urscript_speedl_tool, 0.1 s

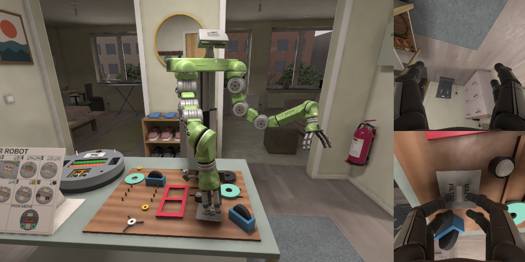R 54 462 558, 16 99 -3, 15 0 99, 26, tips 18 -21 146, 18 21 147, -18 21 146, -18 -21 146. L 733 472 1090, 9 90 -43, 98 0 20, 126, tips 18 74 147, 18 -74 147, -18 -74 147, -18 74 147. Base. Camera 506, 0 31 95, 100 1 0

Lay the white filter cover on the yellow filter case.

speedl(in_tool([0.006, 0.006, 0.007, 0.00, 0.00, 0.00]), a=5) # right
rq_move(202) # right
set_thumb([0.000, 0.000, 0.000]) # right
set_index([0.000, 0.000, 0.000]) # right
set_middle([0.000, 0.000, 0.000]) # right
set_ring([0.000, 0.000, 0.000]) # right
speedl(in_tool([0.000, 0.000, 0.000, 0.00, 0.00, 0.00]), a=5) # left
rq_move(0) # left
set_thumb([0.000, 0.000, 0.000]) # left
set_index([0.000, 0.000, 0.000]) # left
set_middle([0.000, 0.000, 0.000]) # left
set_ring([0.000, 0.000, 0.000]) # left
set_base([0.000, 0.000, 0.00])
